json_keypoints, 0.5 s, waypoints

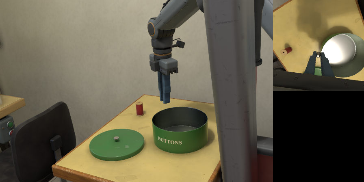R 452 595 122, 2 2 -100, -58 -82 -3, 16. Camera -600 71 629, 79 49 -37, 49 -87 -9
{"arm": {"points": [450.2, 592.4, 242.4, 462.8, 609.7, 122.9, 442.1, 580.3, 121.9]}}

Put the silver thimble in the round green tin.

{"arm": {"points": [388.5, 509.3, 233.5, 394.4, 517.8, 113.5, 382.8, 501.3, 113.5]}}
